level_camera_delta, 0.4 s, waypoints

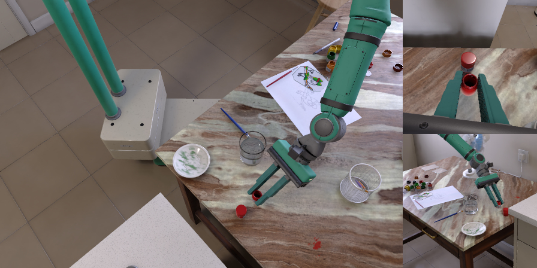R 90 894 330, -63 67 -38, -52 0 86, 26. Camera 944, -6 85 52, 100 7 0

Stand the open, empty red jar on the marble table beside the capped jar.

R500500501500499500496
